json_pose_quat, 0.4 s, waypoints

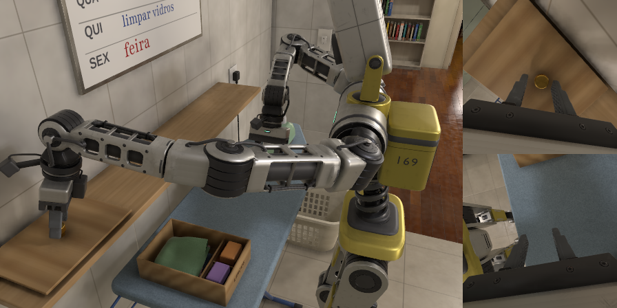R 299 -10 1048, 2 32 -95, 100 -5 0, 44. L 584 508 1164, 23 12 -97, 47 -88 0, 43. Base. Camera 57 941 1653, 30 -81 -50, -94 -33 -2
{"right": {"position": [0.299, -0.010, 1.048], "rotation": [0.111, -0.717, -0.678, -0.118], "gripper": 0.044}, "left": {"position": [0.584, 0.508, 1.164], "rotation": [0.031, -0.962, -0.239, -0.128], "gripper": 0.043}, "base": [0.000, 0.000, 0.000]}

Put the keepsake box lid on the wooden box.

{"right": {"position": [0.290, -0.143, 1.050], "rotation": [0.096, -0.719, -0.681, -0.103]}, "left": {"position": [0.586, 0.509, 1.153]}}
